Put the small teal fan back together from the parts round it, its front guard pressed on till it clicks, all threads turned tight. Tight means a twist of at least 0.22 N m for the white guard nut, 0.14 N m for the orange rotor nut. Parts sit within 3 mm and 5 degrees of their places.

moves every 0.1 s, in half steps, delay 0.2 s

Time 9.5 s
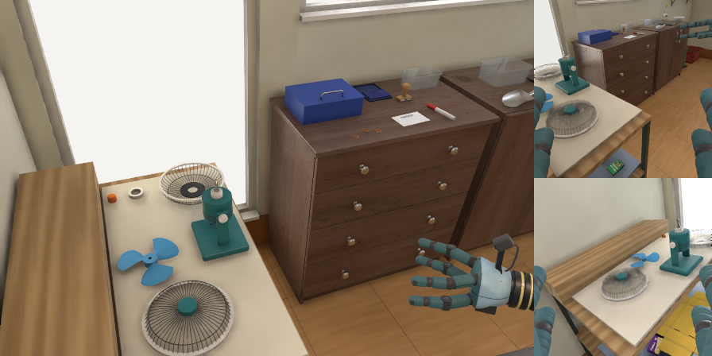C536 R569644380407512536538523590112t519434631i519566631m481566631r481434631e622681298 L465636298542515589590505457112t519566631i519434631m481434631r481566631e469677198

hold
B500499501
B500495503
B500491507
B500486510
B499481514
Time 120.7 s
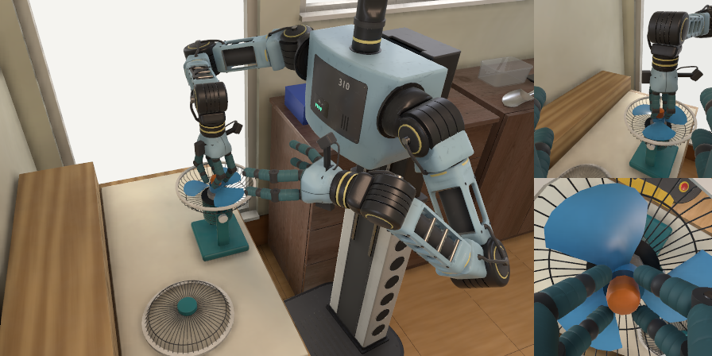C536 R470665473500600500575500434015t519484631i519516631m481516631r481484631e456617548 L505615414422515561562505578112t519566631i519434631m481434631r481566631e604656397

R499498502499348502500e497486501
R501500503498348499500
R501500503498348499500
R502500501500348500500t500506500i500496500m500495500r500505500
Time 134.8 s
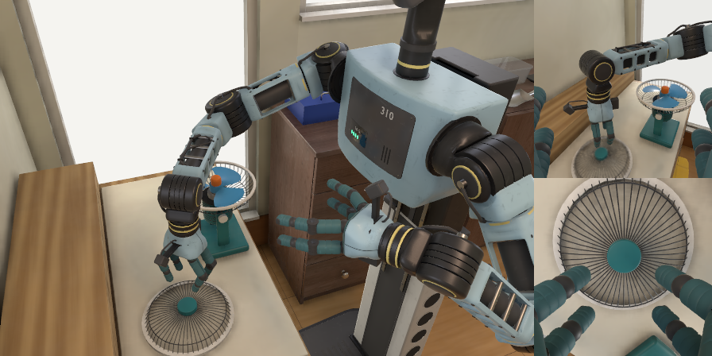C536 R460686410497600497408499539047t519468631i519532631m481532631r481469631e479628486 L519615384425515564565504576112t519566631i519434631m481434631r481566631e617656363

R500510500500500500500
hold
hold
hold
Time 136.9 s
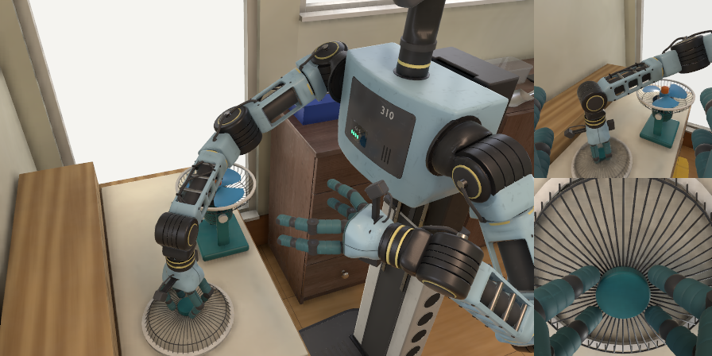C536 R458705408500600500408500539033t519476631i519526631m481525631r481475631e485633478 L519615384425515564565504576112t519566631i519434631m481434631r481566631e617656363

Rt500504500i500496500m500495500r500505500
Rt500499500i500496500m500500499r500499500
Rt500504498i500493498m500491497r500508497
Rt500515494i500478491m500476490r500523490
Rt500523490i500468484m500466483r500534483
Rm500468484
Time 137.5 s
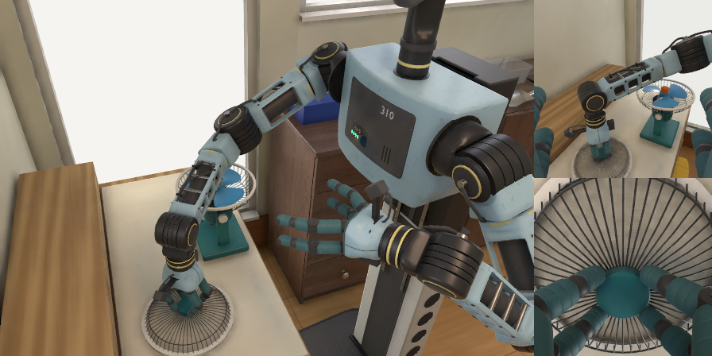C536 R458705408500600500408500539024t519480630i519520631m481520631r481480631e485633478 L519615384425515564565504576112t519566631i519434631m481434631r481566631e617656363

R503496503
R501490503t499519492
R501478503t499515495i500475489m500474488r500526488
R501458503
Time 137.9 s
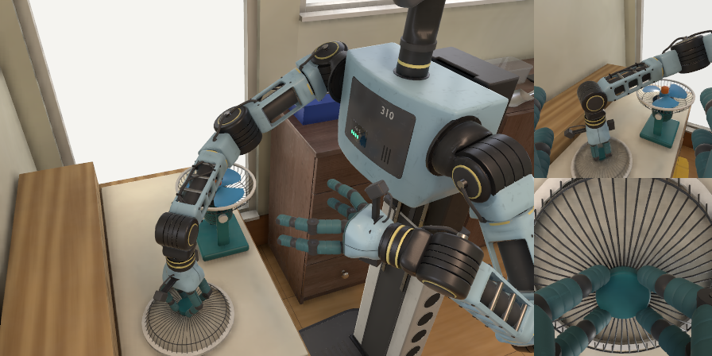C536 R459705408500600500408500539019t520483629i519518630m481518630r481482630e485633478 L520615384425515564565504576112t519566631i519434631m481434631r481566631e617656363

R501440503t499515494
R501428503t499517493i500473487m500472486r500528486
R501424503t499519492i500470485m500469484r500531484
R501438503t499521490i500467482m500466481r500534481
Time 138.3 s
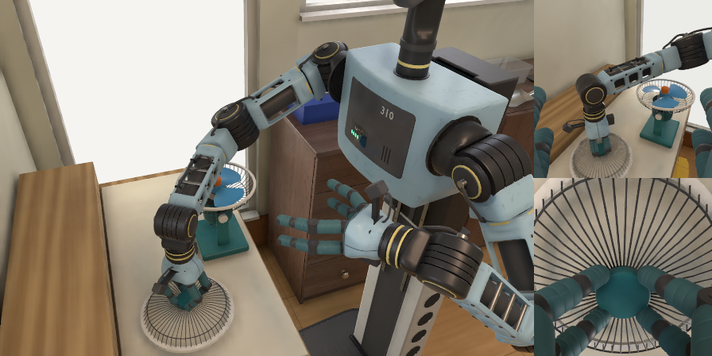C536 R458698408500600500408500539020t520483630i519519630m481518630r481482630e483631480 L519615384425515564565504576112t519566631i519434631m481434631r481566631e617656363

R500456504t499522489i500465480m500464479r500536479
R501476503
Re495488496
hold
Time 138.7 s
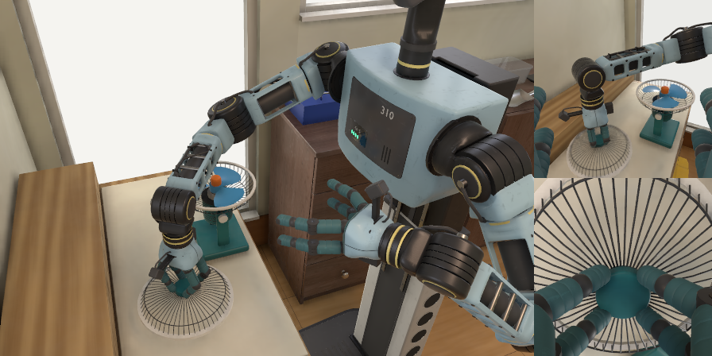C536 R458688408500600500408500539018t520483629i519518630m481518630r481482630e481628481 L519615384425515564565504576112t519566631i519434631m481434631r481566631e617656363

hold
hold
hold
R501486503
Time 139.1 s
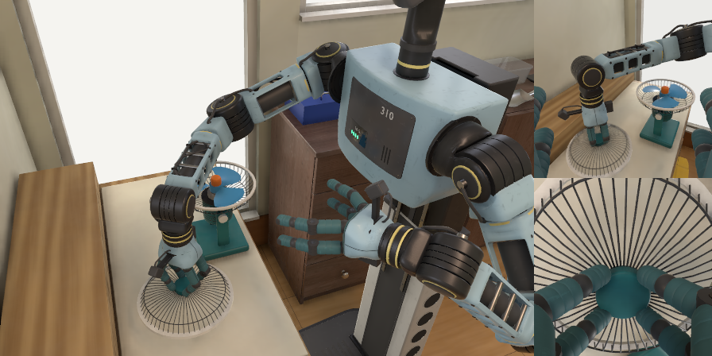C536 R458688408500600500408500539018t520484629i519518630m481518630r481482630e480626481 L519615384425515564565504576112t519566631i519434631m481434631r481566631e617656363

R503472503
R502442505
R502416507
R501384509
R504364517
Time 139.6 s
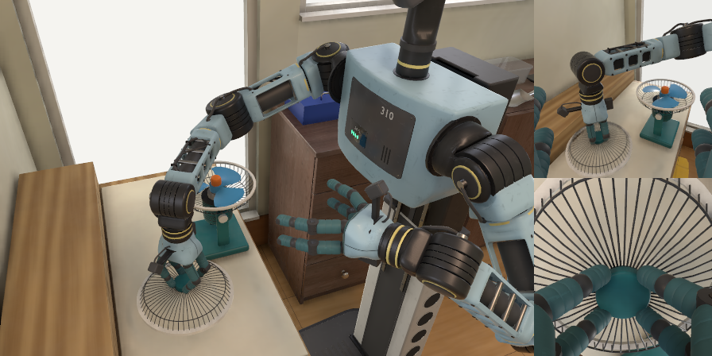C536 R459684408500600500408500539018t520484629i519518630m481518630r481482630e479625482 L519615384425515564565504576112t519566631i519434631m481434631r481566631e617656363

R507354533
R511358556e476440542
R516376583502498501500e472430573
R520402610503498499500e475432600
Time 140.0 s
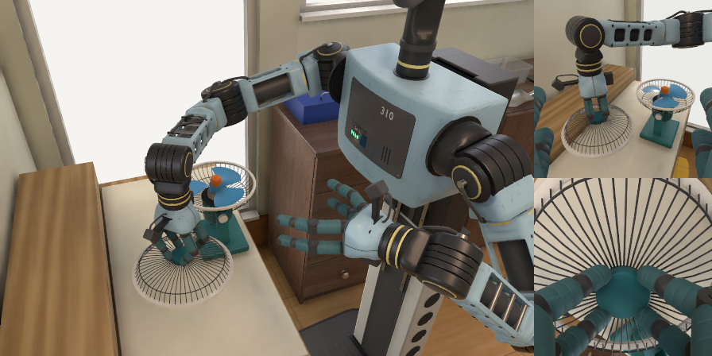C536 R459663410500600499408500539018t520484629i519518630m481518630r481482630e476618485 L519615384425515564565504576112t519566631i519434631m481434631r481566631e617656363

R523436631t498521490i501465479m501465479r501535479e484444627
R527468643i501465479m501465479r501535479e496458640
R528494645i501465479m501465479r501535479
R529510644i501466480m501465480r501535479
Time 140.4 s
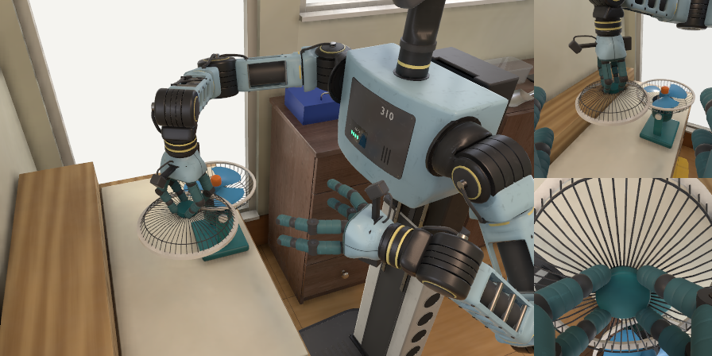C536 R462645426499600500408499538018t520484629i519518630m481518630r481482630e472607500 L519615384425515564565504576112t519566631i519434631m481434631r481566631e617656363

R528518641i501466480m501465480r501535479
R528522637i501466480m501465480r501535479
R525522627i501465480m501465479r501535479
R523520614i501465480m501465479r501535479
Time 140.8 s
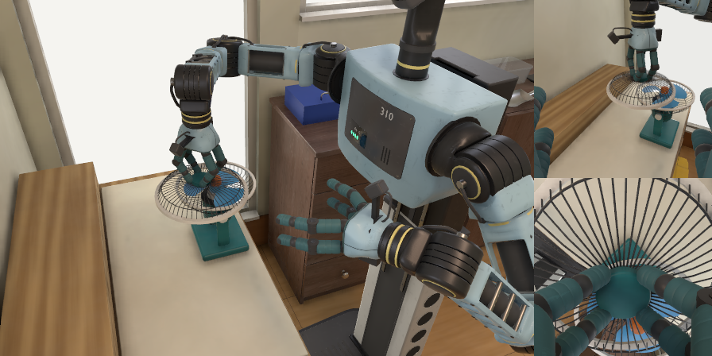C536 R466645450499600500408499538018t520483629i519518630m481518630r481482630e475605525 L519615384425515564565504576112t519566631i519434631m481434631r481566631e617657363

R519516586i502465480m502465480r502535479
R514510559i502465479m502465479r502535478
R508504531i502465479m502465479r502535478
Rt498521491i502465480m502465480r502535479
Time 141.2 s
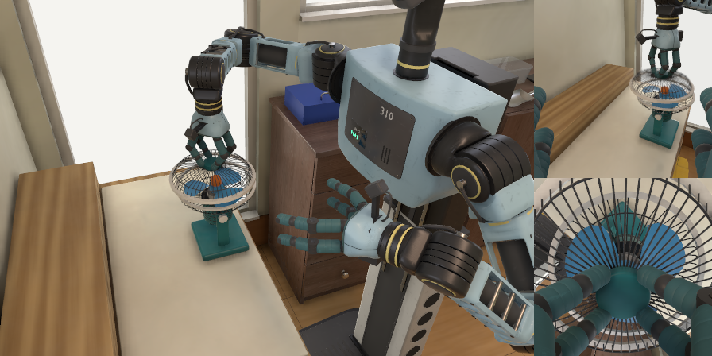C536 R469649470499600500408500538018t520483629i519518630m481518630r481482630e484606544 L519615384425515564565505576112t519566631i519434631m481434631r481566631e617657363

Ri502465479m502465479r502535479
Ri502465479m502465479r502535479
Ri502465479m502465479r502535479
Ri502466479m502465479r502535479
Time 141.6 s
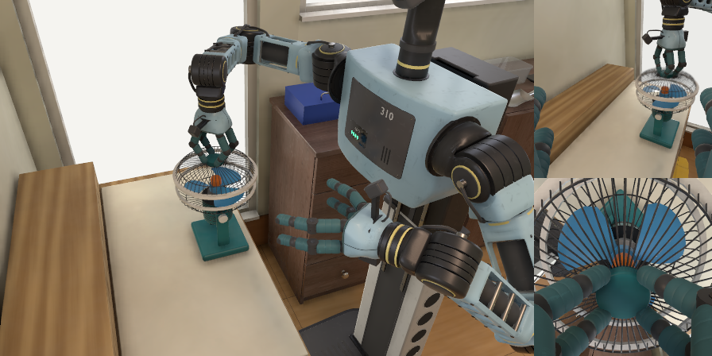C536 R470649473500600500408500538018t519483630i519518630m481518630r481483630e487606547 L519615384425515564565504576112t519566631i519434631m481434631r481566631e617657362

R502504501i502466479m502465479r502535479
R502514501502502501500i502466479m502465479r502535479
R502526501i502466479m502465479r502535479
R502536501i502466479m502465479r502535479
R502538501i502466479m502465479r502535479
R502532501i502466479m502465479r502535479
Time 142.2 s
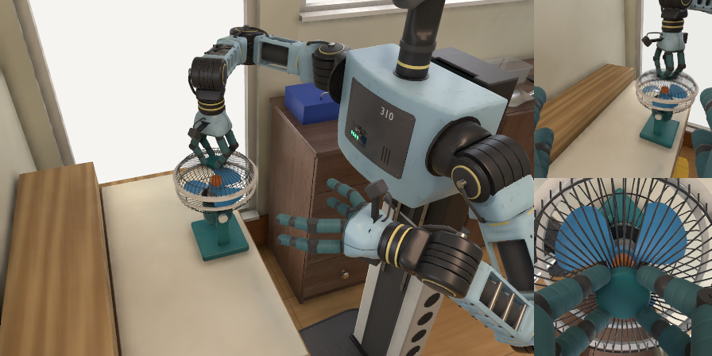C536 R470651473500600501408499539018t519483630i519518630m481518630r481482630e486606547 L519615384425515564565504576112t519566631i519434631m481434631r481566631e617657363

R502520501i502466479m502465479r502535479
Ri502466479m502465479r502535479
Ri502466479m502465479r502535479
Ri502466479m502465479r502535479
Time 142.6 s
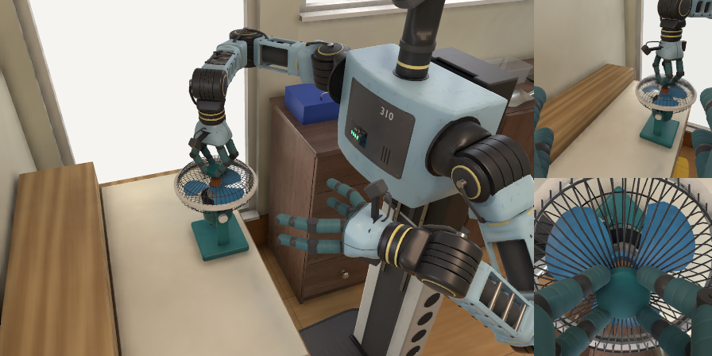C536 R470657473500600501408499539018t519483630i519518630m481518630r481482630e487608547 L519615384425515564565505576112t519566631i519434631m481434631r481566631e617657362

Ri502466479m502465479r502535479
Ri502466479m502465479r502535479
R502502501i502466479m502465479r502535479
R502506501i502466479m502465479r502535479
R502512501i502466479m502465479r502535479
R502518501i502466479m502465479r502535479
R501524503i502466479m502465479r502535479
R501528503t499522489i500466480
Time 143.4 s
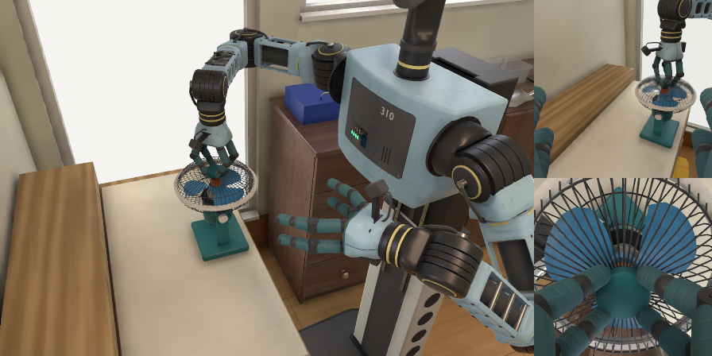C536 R470658473500600501408499539018t519483630i519518630m481518630r481483630e487608547 L520615384425515564565505576112t519566631i519434631m481434631r481566631e617657363

R501534503
hold
hold
R495502502500500500500 L495500502
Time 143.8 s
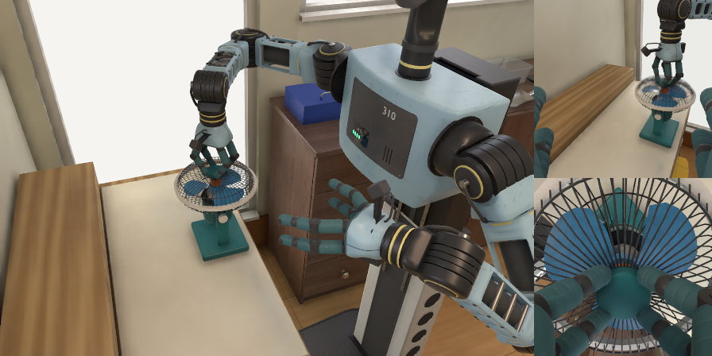C536 R470658473499600501408499539018t520484629i519518630m481518630r481483630e487608547 L520615384425515564565505576112t519566631i519434631m481434631r481566631e617656363

hold
hold
hold
hold
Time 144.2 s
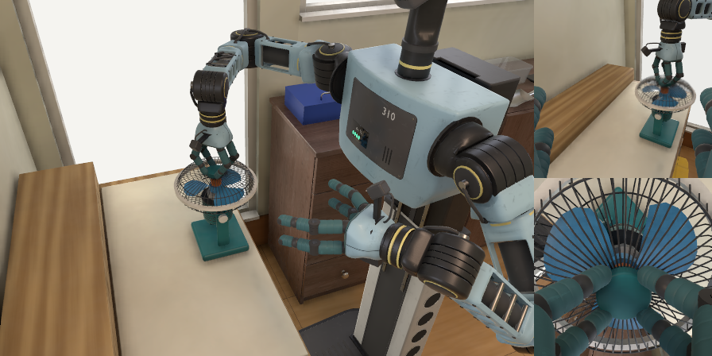C536 R470658473499600501408499539018t520484629i519518630m481518630r481483629e487608547 L520615384425515564565504576112t519566631i519434631m481434631r481566631e617657362

R497502501
R499500502
hold
R501498503
hold
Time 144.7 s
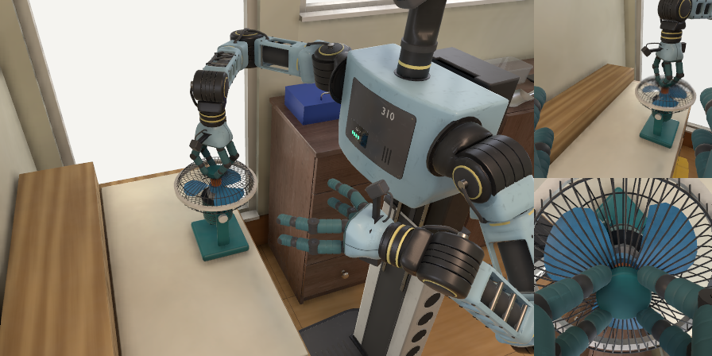C536 R470658473499600501408499539018t520484629i519519630m481518630r481483630e487608547 L520615384425515564565505576112t519566631i519434631m481434631r481566631e617657362

R501498503498500499500
R502496501
R502496501496500499500
hold
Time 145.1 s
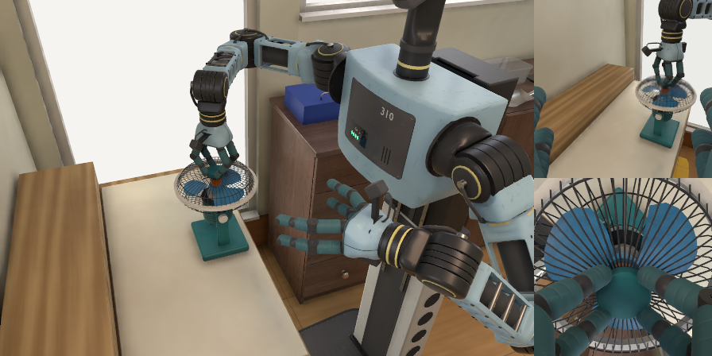C536 R470658473499600501408499539018t520484629i519519630m481518630r481483630e487608547 L519615384425515564565504576112t519566631i519434631m481434631r481566631e617657362

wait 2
R502498501t499511496i500481493m500480492r500519492
Rt500499500i500501500m500499500r500500499
Rt500498500i500502500m500502500r500498500
R502498501t500497500i500504500m500504500r500497500
R502490501t499490500i500510500m500510500r500490500
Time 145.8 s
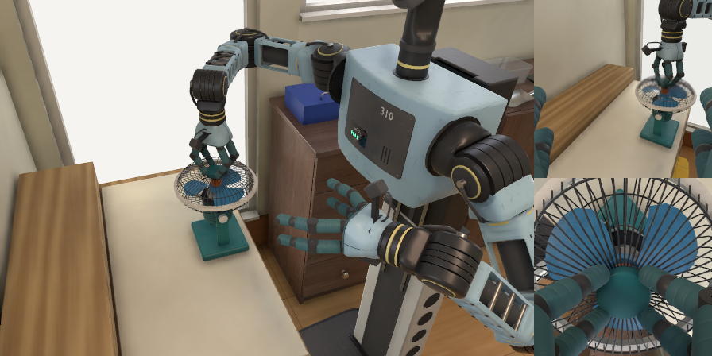C536 R470658473500600500408500539022t520482629i519520630m481520630r481481630e487608548 L519615384425515564565505576112t519566631i519434631m481434631r481566631e617657363

R502476501t499482501i500516500m500517500r500483500
R499452504500502500500t499485501i500512500m500513500
R493432508501504503500t499493501i500506501m500507501r500492501
R472424524500510506500
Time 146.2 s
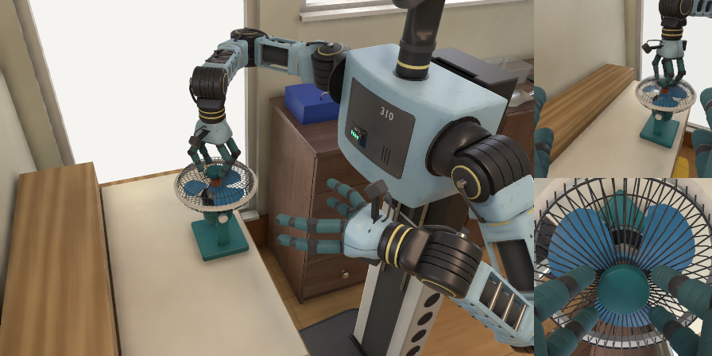C536 R470655473500600499408500539047t519468630i519532630m481532631r481469630e487608548 L519615384425515564565504576112t519566631i519434631m481434631r481566631e617657363

R448430542500518513500
R420448566497526518500
R401466580498532523500
R390478589496536526500
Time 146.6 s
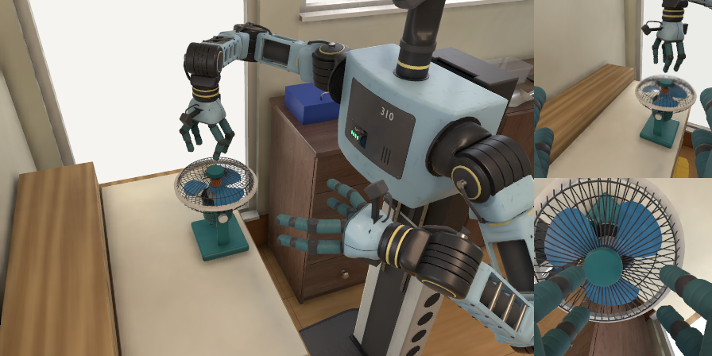C536 R464643477495600499411496545054t518465631i519535631m481536631r481464631e488605549 L519615384425515564565504576112t519566631i519434631m481434631r481566631e617657363

R389482591495536526500
R401486582495532524500
R416488569494528521500
R439492549496520518500
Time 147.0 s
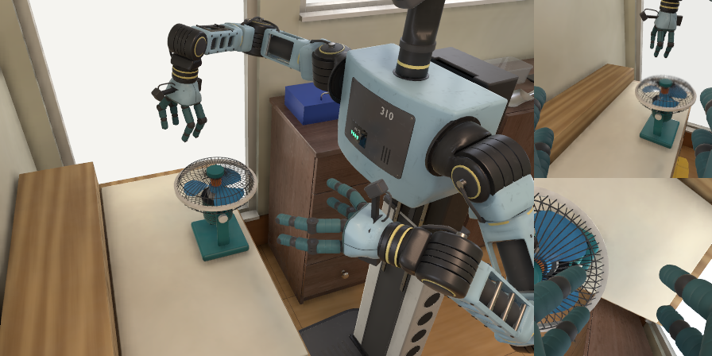C536 R447640490484599499421488561054t518465631i519535631m481536631r481464631e494603555 L519615384425515564565505576112t519566631i519434631m481434631r481566631e617657363

R459494534498514512500
R480496518
R493498508
hold
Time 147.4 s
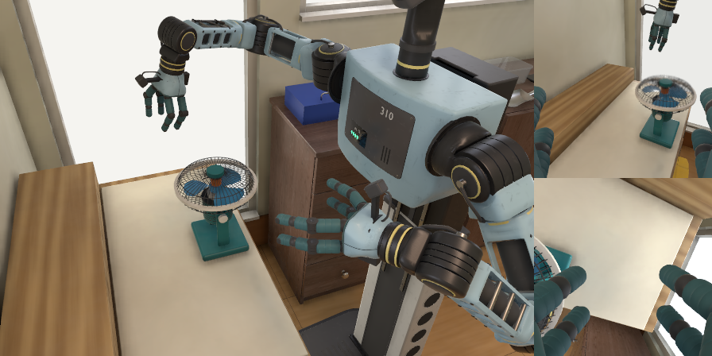C536 R434638500474596498432483572054t518465631i519535631m481536631r481464631e497603558 L519615384425515564565505576112t519566631i519434631m481434631r481566631e617657363

hold
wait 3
R503498497
hold
hold
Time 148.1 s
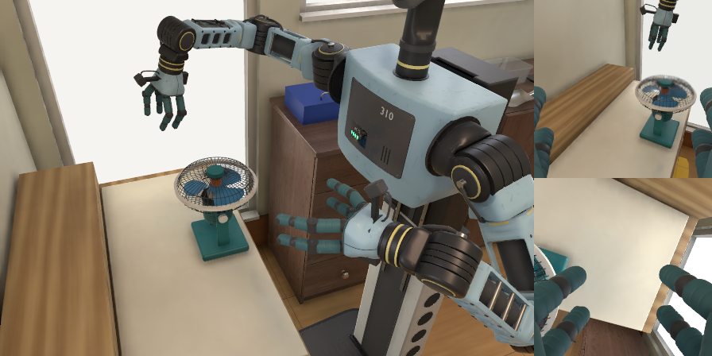C536 R433638501473596499433482572054t518465631i519535631m481536631r481464631e497603558 L519615384425515564565505576112t519566631i519434631m481434631r481566631e617657363

hold
hold
hold
hold
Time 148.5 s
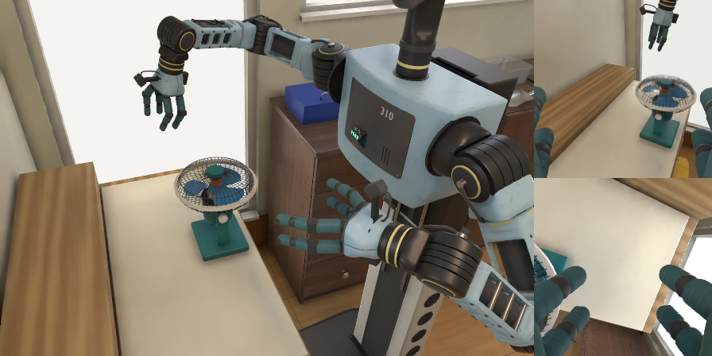C536 R434638500473596499433482572054t518465631i519535631m481536631r481464631e497603558 L519615384425515564565505576112t519566631i519434631m481434631r481566631e617657363

hold
hold
hold
hold
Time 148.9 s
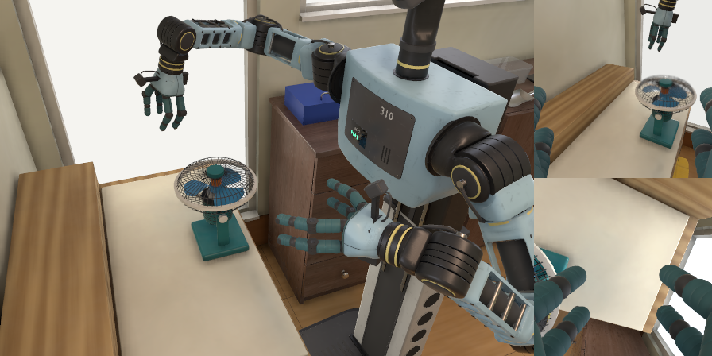C536 R434638500473596499433482572054t518465631i519535631m481536631r481464631e497603558 L519615384425515564565505576112t519566631i519434631m481434631r481566631e617657363

done
